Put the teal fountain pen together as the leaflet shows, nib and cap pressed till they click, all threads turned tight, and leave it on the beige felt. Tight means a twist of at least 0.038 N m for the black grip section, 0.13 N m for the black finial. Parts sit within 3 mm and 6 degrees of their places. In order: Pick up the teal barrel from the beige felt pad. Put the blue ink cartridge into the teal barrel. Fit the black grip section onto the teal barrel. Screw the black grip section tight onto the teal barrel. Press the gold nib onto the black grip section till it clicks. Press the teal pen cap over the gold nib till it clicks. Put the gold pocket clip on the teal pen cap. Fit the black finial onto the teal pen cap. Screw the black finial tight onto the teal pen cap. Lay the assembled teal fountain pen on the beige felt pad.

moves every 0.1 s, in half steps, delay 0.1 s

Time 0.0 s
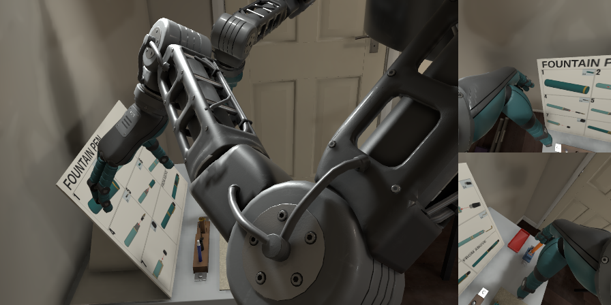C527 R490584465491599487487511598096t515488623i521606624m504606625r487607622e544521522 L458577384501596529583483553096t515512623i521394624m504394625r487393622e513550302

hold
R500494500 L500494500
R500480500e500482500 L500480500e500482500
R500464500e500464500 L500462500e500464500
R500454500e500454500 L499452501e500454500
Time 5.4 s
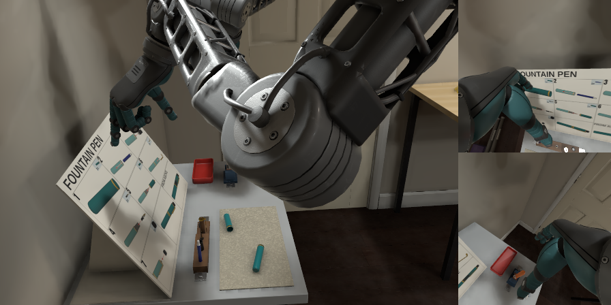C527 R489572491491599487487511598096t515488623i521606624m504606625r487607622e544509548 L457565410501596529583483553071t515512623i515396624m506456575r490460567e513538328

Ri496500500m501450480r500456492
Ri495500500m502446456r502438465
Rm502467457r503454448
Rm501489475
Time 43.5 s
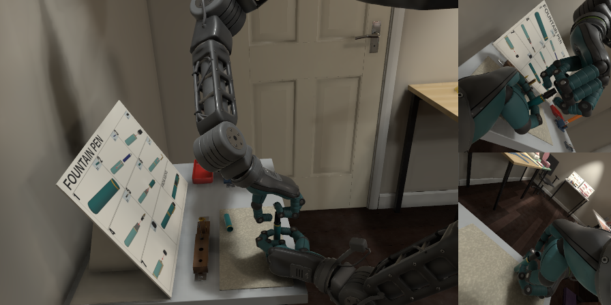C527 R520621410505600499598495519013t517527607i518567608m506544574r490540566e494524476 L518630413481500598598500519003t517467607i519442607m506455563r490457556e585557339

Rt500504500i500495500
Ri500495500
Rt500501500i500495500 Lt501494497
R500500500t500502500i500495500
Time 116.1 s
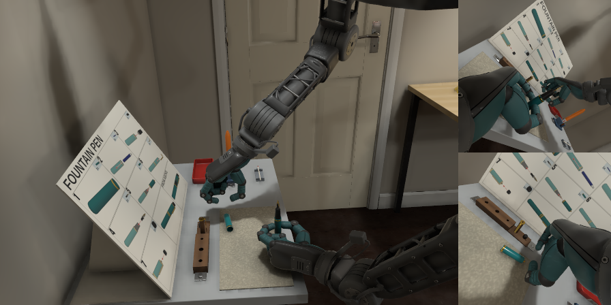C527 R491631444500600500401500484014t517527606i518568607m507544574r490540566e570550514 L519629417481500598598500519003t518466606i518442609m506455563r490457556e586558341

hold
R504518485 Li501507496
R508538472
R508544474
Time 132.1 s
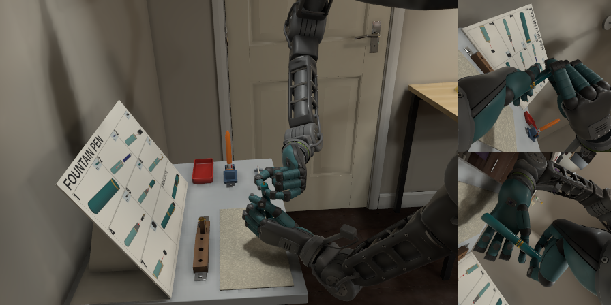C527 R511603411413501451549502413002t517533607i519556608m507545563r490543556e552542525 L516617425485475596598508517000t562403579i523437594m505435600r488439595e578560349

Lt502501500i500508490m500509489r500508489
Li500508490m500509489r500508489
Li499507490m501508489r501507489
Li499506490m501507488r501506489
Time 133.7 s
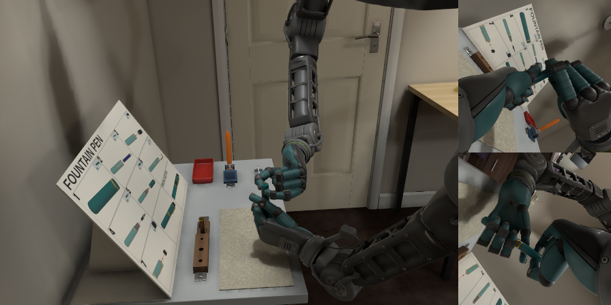C527 R511603411413501451549502413002t517533607i519556608m507545563r490544556e552542526 L516617425485475596598508517000t564404578i522449574m505451566r488453563e578560349

Li500501494m500499495r499499496
Rt500509496i502489494 Li500500494m500499495r499499496
Rt499500500i500499500 Li501500495m500498495r500499496
Rt500498500i500502500 Li501500495m500498495r500499496
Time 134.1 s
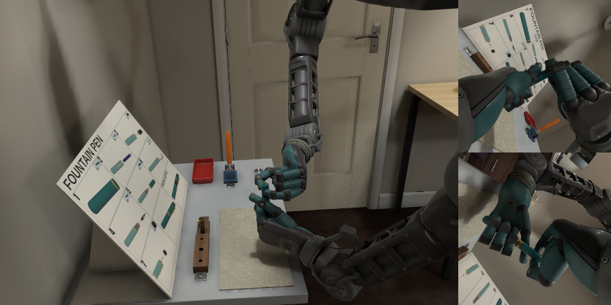C527 R511603411413501451549502413002t518533607i518556608m507545563r490544556e552542526 L516617425485475596598508517000t564404578i522450568m505452561r487454559e578560349

Rt500495501i500503499 L502500502i500499495m500498495r500499496
Rt499489500i499511499m500499503r500499502 Li500499495m500498495r500498496
Rt499488500i498516499m500499506r500498506 Lt500500501i500499495m500498495r500498496
Rt499493500i498511500r500497507 Li500499495m500498495r500498496
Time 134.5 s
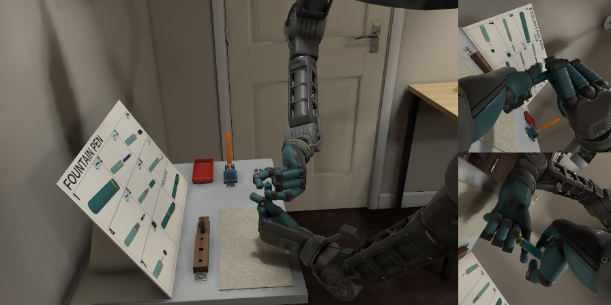C527 R511603411413501451549502413008t517529607i518560608m507545563r490543556e552542525 L516617425486475596598508517000t565404579i523451563m505453558r488455556e578560349

Rt500499500i499504500m500498505r500498506 Lm500497495r499498496
Rt500501499m499500508r500499504 Li500498496r499498496
Rt500501499m499501508 Li500498496r499498496
Rm499502507 Li500498496r500498496
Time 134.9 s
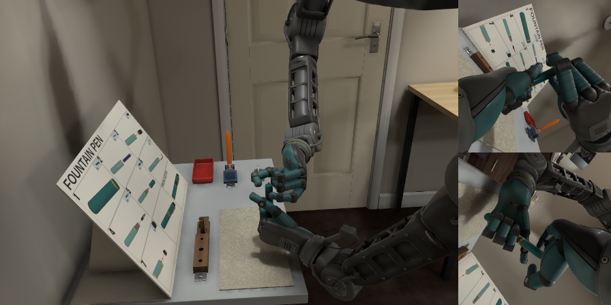C527 R511603411413501451549502413021t517521607i517573608m507542570r490540565e552542526 L516617425485475596598507517000t565404579i523453560m505455554r488457551e578560349

Rm500502506r500500501 Li500498496r500498496
L503500504498500502500r500497496
hold
hold
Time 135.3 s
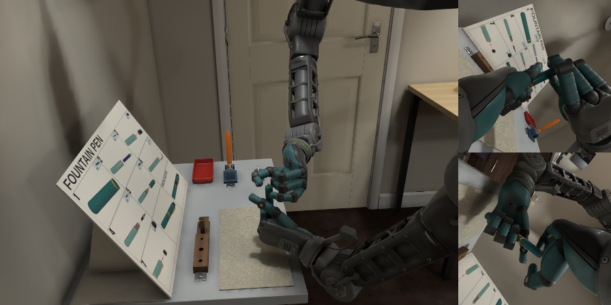C527 R511603412413501451549502413022t516521606i517573608m506544575r490540566e552542526 L516617425486475596598507517000t565404579i523454558m505455552r488458548e578560349

hold
R496474499500502500500m500500502
R496448499500504498500t501505500i501495500m500500501
R492448503498516488500m500499498
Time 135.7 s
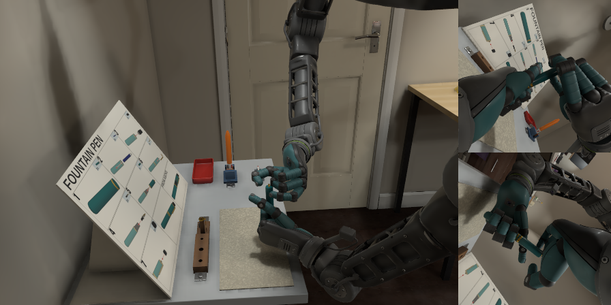C527 R511602412413501451549502413022t516522606i517573608m506544576r490540566e552541526 L516618425486475596598507516000t565404579i523454557m505456552r488458547e577560349

R491464506495528479500i501495500
R491480506494538473500i500496500m500500498e582512491
R487488508493542471500t500501500e594516477
R485494510491544469500t500502500 L498498500502500502500
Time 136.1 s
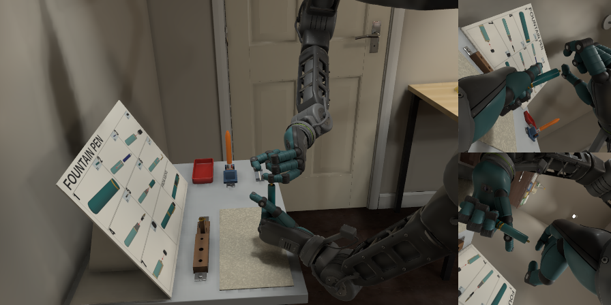C527 R509593413407512467533494406013t517526606i518567608m506543575r490540566e563541528 L516617425486475596598508517000t565404579i523454557m505456552r488458547e578560349

R483496511491544469500t500500499i501498499 L496496501505500505500
R483496509493544469500t500506498i501493497m500500498r500500498 L494494503507500507500
R483496509493544467500t500501499i500498499m500500499r500500499 L498496502507500505500
R483496511493544467500t500506499i500496499m500500498r500500498 L500496502505500503500
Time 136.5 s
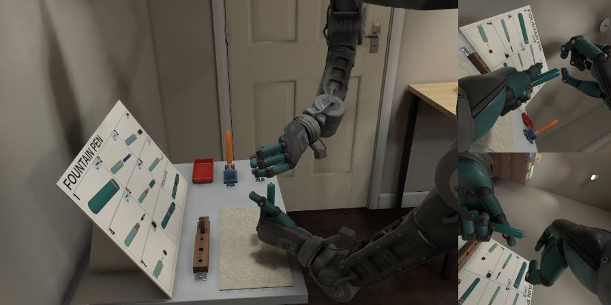C527 R506593416405530492504485401011t517528606i518564607m506544574r490540566e582544520 L516617425486473595598510517000t565404579i523454557m505456552r488458547e575560351

R480496511493544469500t500498502i499504502m500500501r500500501
R478496512493544469500
R478498512493542467500t500497501m500500502e523516440
R476502512492540465500e507520442
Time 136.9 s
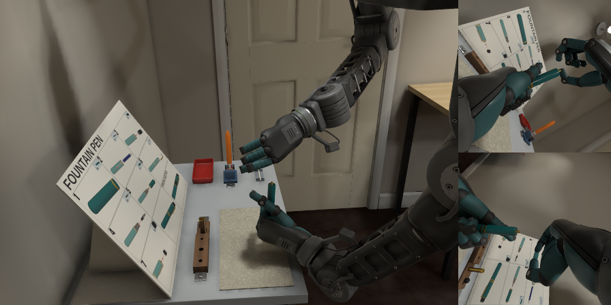C527 R502593419419554521465483408009t517530606i518564607m506544573r490540565e596546506 L516616426487470594598512517000t565404579i523454557m505456552r488458547e574560352

R474504512490540463500e499522441 L498500500
R470508513490538461500
R466514516489532459500
R462526516487520456500
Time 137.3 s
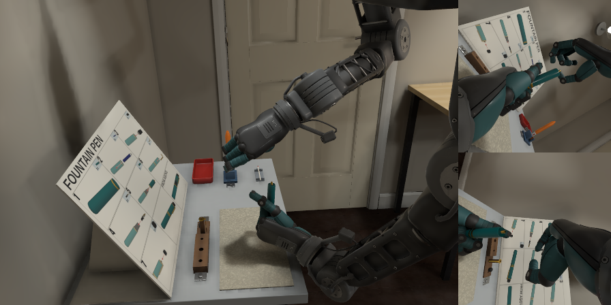C527 R497595423444575537437491423010t517529606i517565608m506544574r490540566e596551494 L516616425487470594598512517000t565404579i523454557m505456552r488458547e574560352

R458540515484504454500
R456552513481486458500
R455560511478470463500
R457562511474464466500
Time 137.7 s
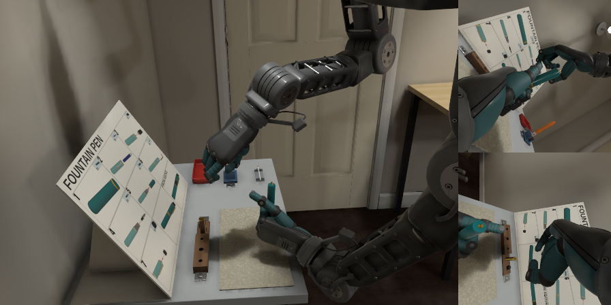C527 R491602425470590532432503427010t517529606i517565608m506544574r490540566e584556492 L516616425487470594598512517000t565404579i523454557m505456552r488458547e574560352

R455564511475462468500
R455568509475462468500
R457568509477466469500
R469558509482478479500
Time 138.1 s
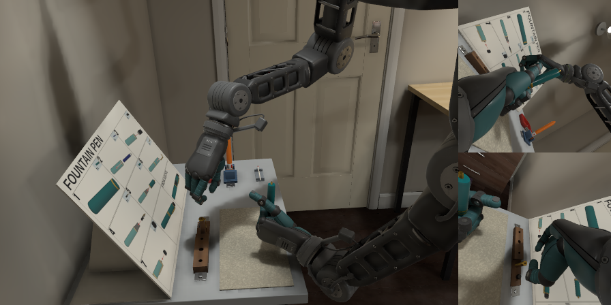C527 R483615426487599511454504411010t517529606i517565608m506544574r490540566e561555504 L516616426487470594598512517000t565404579i523454557m505456552r488458547e574560352

R486546504490488487500
R500542502
R500536500
R500522500
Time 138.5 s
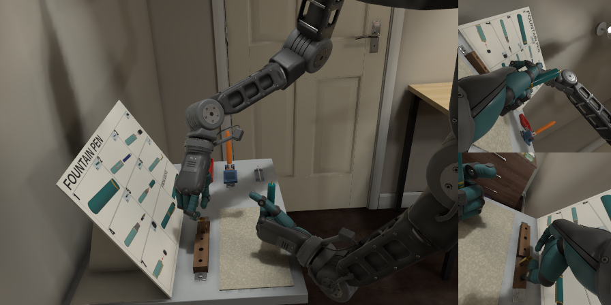C527 R478627427500600500468500405010t517529606i517565608m506544574r490540566e550554505 L516616425487470594598512517000t565404579i523454557m505456552r488458547e574560352

hold
hold
hold
R500506500t500502499i500498499
R500512498t500503499i500497499m500500497r500500498
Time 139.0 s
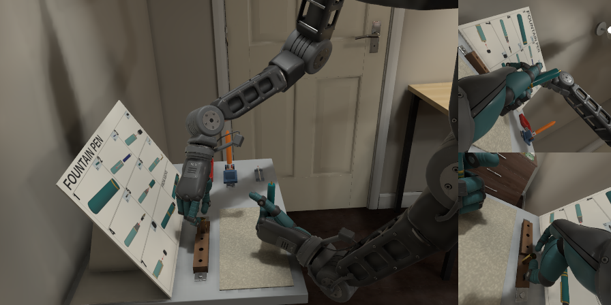C527 R478630427500600500468500405010t517529606i517565608m506544574r490540566e549554504 L516616425487470594598512517000t565404579i523454557m505456552r488458547e574560352

Rt500505500i500495500m499500500r500500501
Ri500496501m500500501r500500501
Ri500496501r500500501
Ri501495500
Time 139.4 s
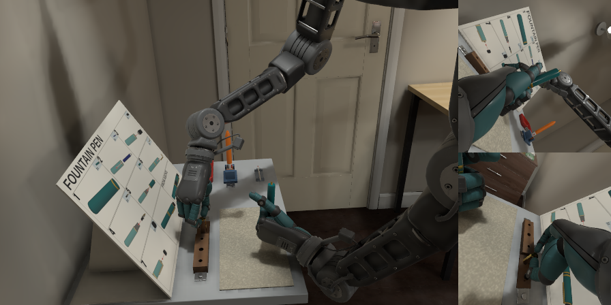C527 R478632427500600500468500405004t517533606i518561608m506543574r490540566e549555503 L516616425487470594598512517000t565404579i523454557m505456552r488458547e574560352

Rt500502500i501494499
Rt500499500i500499499
Rt500500499i500498498m500500499r500500499
Rt501502499i501497498m500500497r500500497
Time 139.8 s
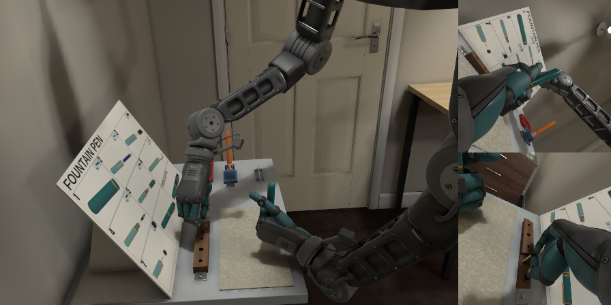C527 R478632427500600500468500405001t517535606i519557609m506543574r490540566e549555503 L516616425487470594598512517000t565404579i523454557m505456552r488458547e574560352

hold
Ri501495498m500500497r500500497
Rt500502499m500500497r500500497
Rm500500497r500500497
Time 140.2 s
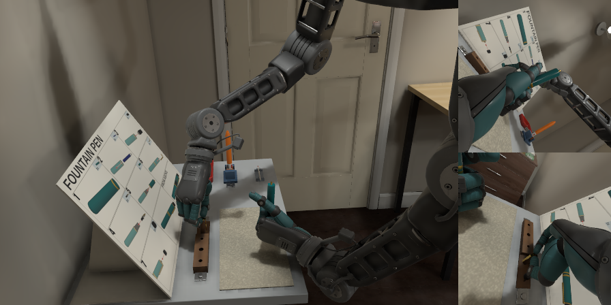C527 R477632427500600500467500405000t518535606i519557608m506543572r490540563e549555503 L516616425487470594598512517000t565404579i523454557m505456552r488458547e574560352

Rm500500497r500500497
Rm500500497
Rm500500497r500501498
R502496502
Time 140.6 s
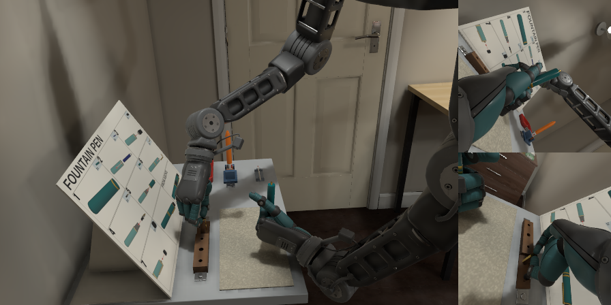C527 R477631427500600500467500405000t518535605i519557608m507544567r490540559e549555503 L516616425487470594598512517000t565404579i523454557m505456552r488458547e574560352

R502490502m500501498r500501499
R502478502r500501499
R504466501t500503499i500495498
R506458501
